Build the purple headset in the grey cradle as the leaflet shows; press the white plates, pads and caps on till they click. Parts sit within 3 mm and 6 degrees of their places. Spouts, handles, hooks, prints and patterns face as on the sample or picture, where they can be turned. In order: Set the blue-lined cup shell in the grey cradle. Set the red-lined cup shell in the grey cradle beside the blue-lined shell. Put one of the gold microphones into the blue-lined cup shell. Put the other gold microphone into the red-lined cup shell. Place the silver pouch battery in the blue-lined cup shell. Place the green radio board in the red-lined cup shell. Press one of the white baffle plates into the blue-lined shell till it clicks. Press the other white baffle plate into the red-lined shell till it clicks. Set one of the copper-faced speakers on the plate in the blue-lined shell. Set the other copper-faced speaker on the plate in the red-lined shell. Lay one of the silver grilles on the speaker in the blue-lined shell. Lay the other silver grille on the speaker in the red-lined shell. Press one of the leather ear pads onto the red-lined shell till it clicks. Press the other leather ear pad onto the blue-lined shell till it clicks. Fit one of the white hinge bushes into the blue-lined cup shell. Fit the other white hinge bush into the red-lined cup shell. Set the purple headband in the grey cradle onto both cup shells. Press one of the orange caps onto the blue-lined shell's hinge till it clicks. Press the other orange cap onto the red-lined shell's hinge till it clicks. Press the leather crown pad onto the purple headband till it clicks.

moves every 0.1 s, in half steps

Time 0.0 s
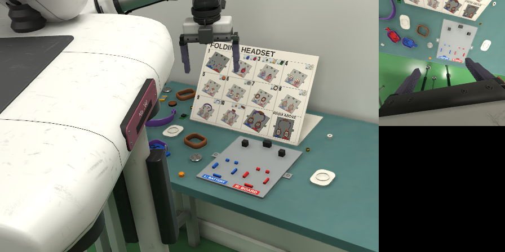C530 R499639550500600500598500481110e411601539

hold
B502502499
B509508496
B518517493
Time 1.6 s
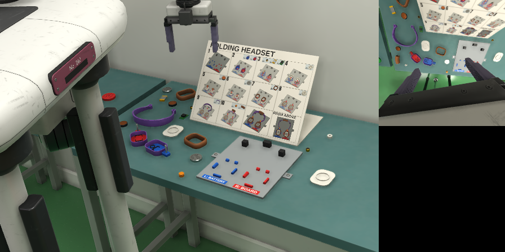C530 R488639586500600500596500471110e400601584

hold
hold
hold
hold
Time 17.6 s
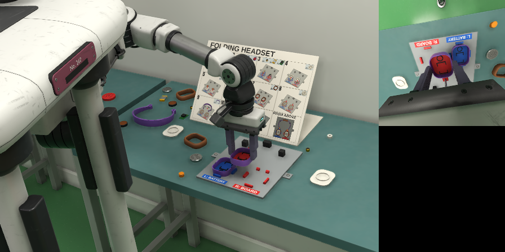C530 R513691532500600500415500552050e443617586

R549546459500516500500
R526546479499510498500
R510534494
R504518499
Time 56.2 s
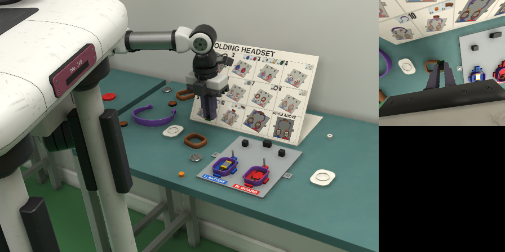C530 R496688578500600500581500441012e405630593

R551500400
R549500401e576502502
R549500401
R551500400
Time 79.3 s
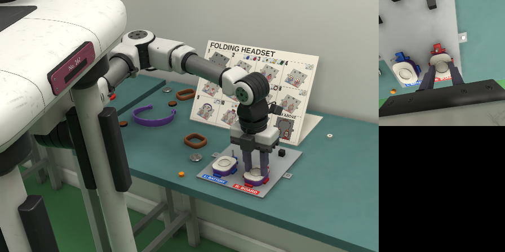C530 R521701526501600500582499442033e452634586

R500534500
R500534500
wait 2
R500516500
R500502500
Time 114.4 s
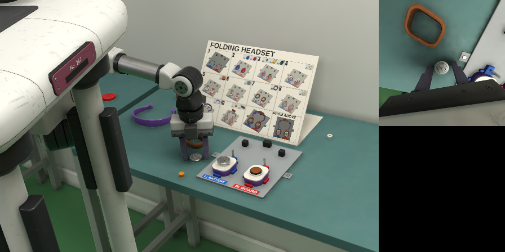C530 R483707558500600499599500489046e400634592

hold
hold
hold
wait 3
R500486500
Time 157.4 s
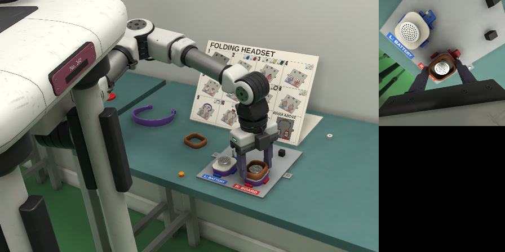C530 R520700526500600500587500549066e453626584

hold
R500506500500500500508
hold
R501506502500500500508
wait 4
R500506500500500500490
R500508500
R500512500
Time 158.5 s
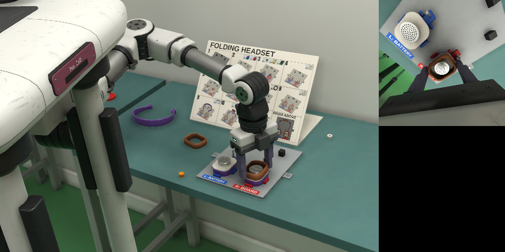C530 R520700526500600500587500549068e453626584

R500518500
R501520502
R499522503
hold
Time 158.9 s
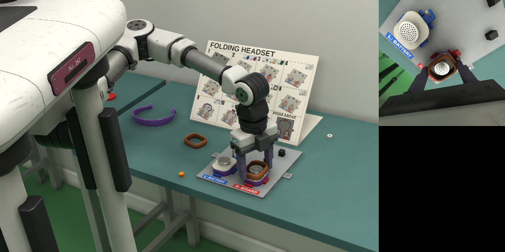C530 R520701526501600500587499549068e453626584

hold
R499512503
R499504503
R499502503
R500502500500500500510
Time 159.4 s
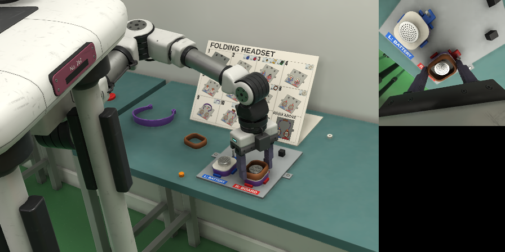C530 R520701526500600500587500549068e452626584

R500502500500500500509
hold
hold
R500498500
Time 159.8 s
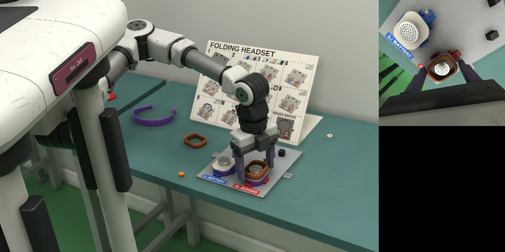C530 R520701526500600499587500549077e452626584

R500478500
R501460502
R500470500
R500492500
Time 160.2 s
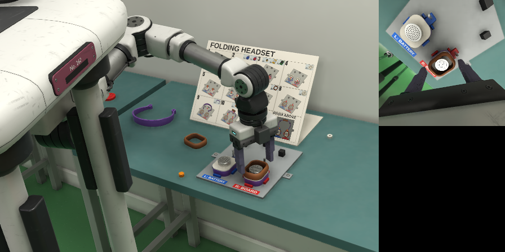C530 R520696526501600500587500549077e452624584

hold
R500502500500500500477
hold
hold
hold
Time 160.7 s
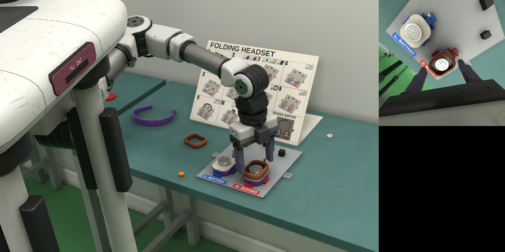C530 R520696526500600500587500549075e452624584

hold
hold
R501504502
R500528500
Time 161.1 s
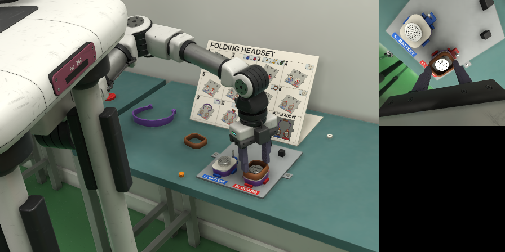C530 R520696526500600500587500549054e452624584

R500550500
R500552500
hold
R498552501
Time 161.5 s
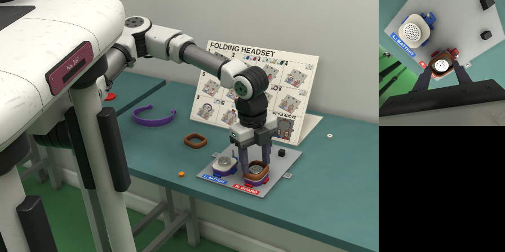C530 R520697526501600500587499549054e452624584

R503504501
hold
R504506500
hold
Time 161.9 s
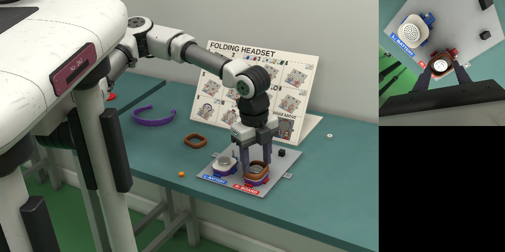C530 R521697526500600500587500549054e452624584

hold
R500488500
R497472503500498500500
R480464525500482500500
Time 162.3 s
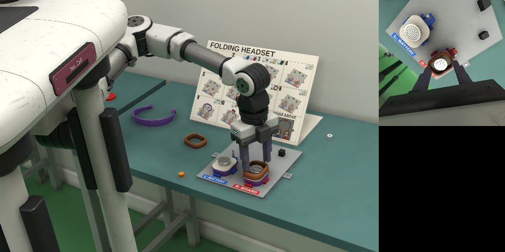C530 R521694527500600500587500549054e452623584

R460468552500464500528
R448480574500450500500
R439490586500442500500
R434496590500438500500
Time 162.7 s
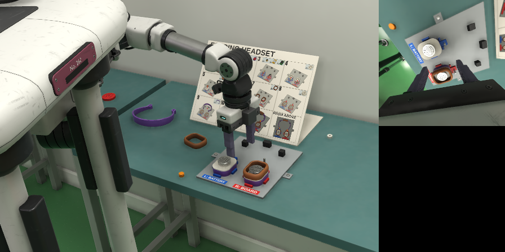C530 R511690540501600500567500574076e435618589

R434500590500438500500
R436500588500438500500
R436502589501438502500
R434506590501438502500
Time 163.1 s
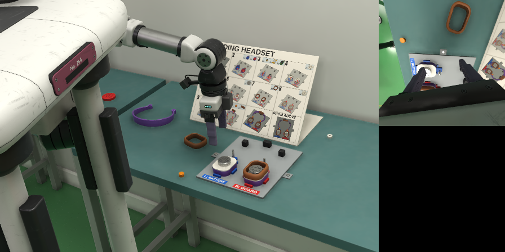C530 R498689559501600500527500596082e413616591

R436512588501438502500
R440524582500442500500
R448534570500448500500
R465540548500462500500
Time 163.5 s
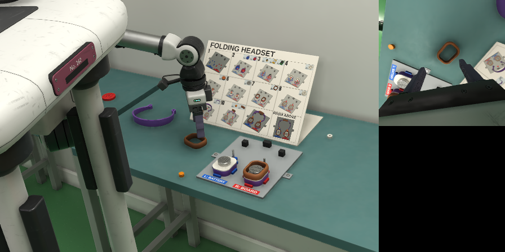C530 R485694576501600500486500599082e397617589

R482538526501478502500
R493528509
R497516503502498499500
R500506500
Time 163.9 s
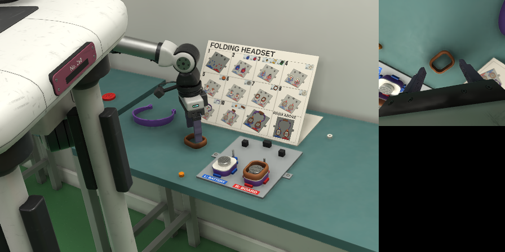C530 R483700579500600500476500597082e395619589

R502502499500500500500
hold
R500500500
hold
hold
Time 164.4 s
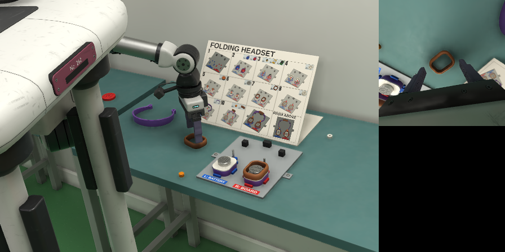C530 R483700579500600500476500597082e395619589

hold
R500514500
R498528501500498500497
R497534499
R499526498
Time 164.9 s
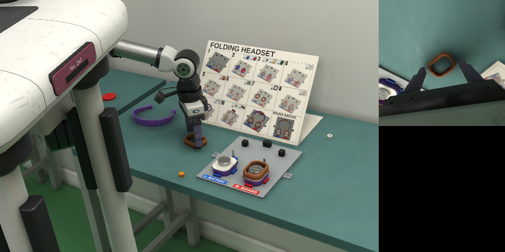C530 R482704579500600500475500597082e396621590

R500514500
hold
R500500500500500500497
hold
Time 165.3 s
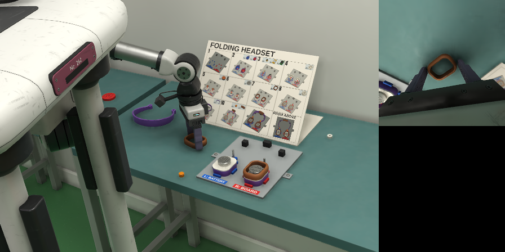C530 R482706579500600500475500597076e396622590

R500500500500500500497
hold
R500500500500500500497
hold
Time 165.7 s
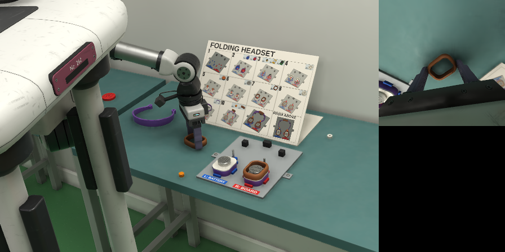C530 R482706579500600500475500597070e396622590

R500500500500500500497
hold
R500500500500500500497
R500500500500500500497
R500500500500500500497
R500500500500500500497
R500498500
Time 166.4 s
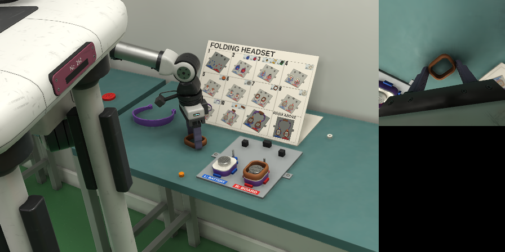C530 R482706579500600500475500597066e396622590

R500484500
R501466497500502500500
R506450489500516500500
R512442476500534500497
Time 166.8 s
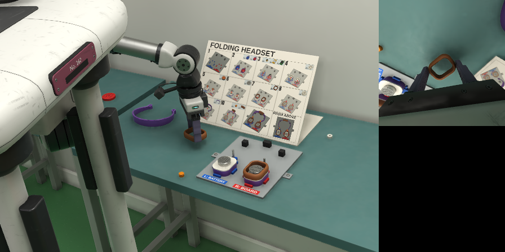C530 R483699578500600500482500598065e396619589

R519448460500550500500
R524458447500558500500
R531472436498562501500
R534482433498564501500
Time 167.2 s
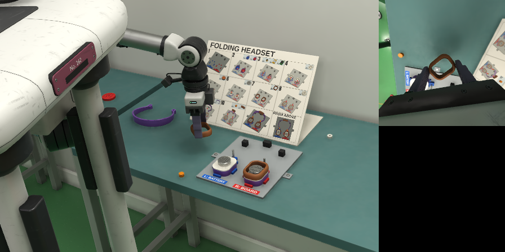C530 R488691568500600500518500598064e401616589

R533492431500562500500
R533498431500562500500
R533502431500562500500
R533504431498562501500
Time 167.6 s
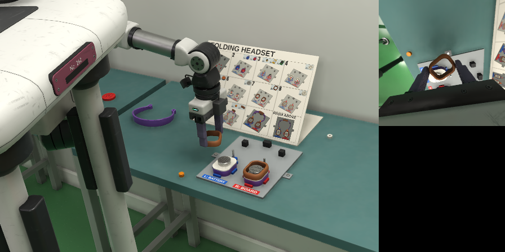C530 R495690552500600500564500577064e413617591

R532508434499558498500
R529510442499554498500
R521514455500542500497
R514516471500528500500
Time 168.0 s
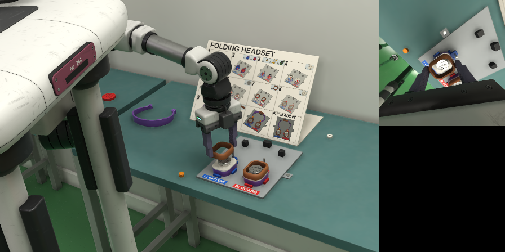C530 R501693541500600500587500550064e425619591

R508514486
R502510495500504500508
hold
hold
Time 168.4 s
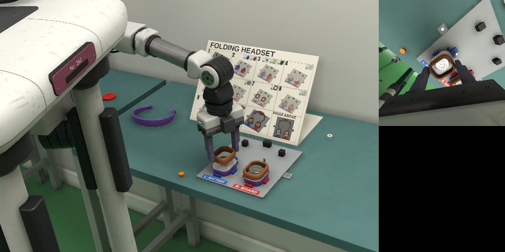C530 R501694540500600500588500547063e428621591

R500500500500500500508
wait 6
R501502502500494500500
R501504502500482500500
R499508503500480500500
R499510503500488500500
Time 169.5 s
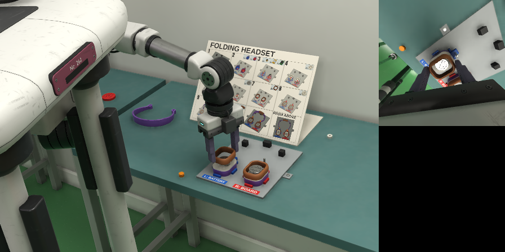C530 R501695540500600500584500555063e428621591

R500512500
R500512500
R500512500
R500512500
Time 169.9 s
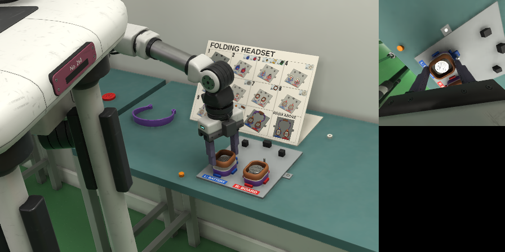C530 R501697540500600500583500556063e428622591

R500512500
R500510500
R500506500
R500506500500500500508
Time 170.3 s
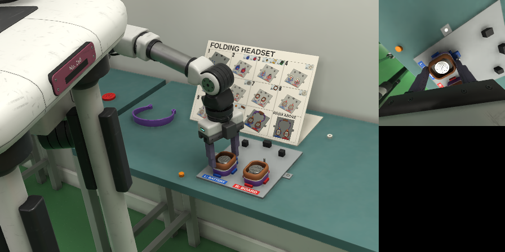C530 R501699540500600500583500556065e428623591

hold
R500506500500500500508
hold
R500506500500500500508
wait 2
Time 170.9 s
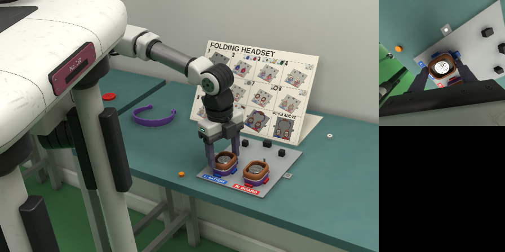C530 R501699540500600500583499556068e428622591

R500506500498500501490
R500508500
R500516500
R500524500
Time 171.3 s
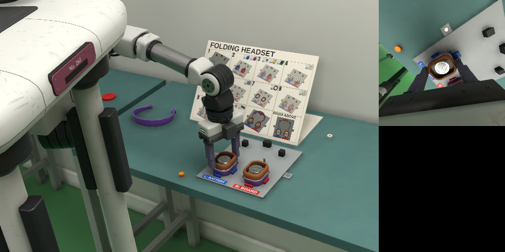C530 R501700540500600499583500556068e428623591

R500522500
hold
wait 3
R500510500e501510502
R500502500
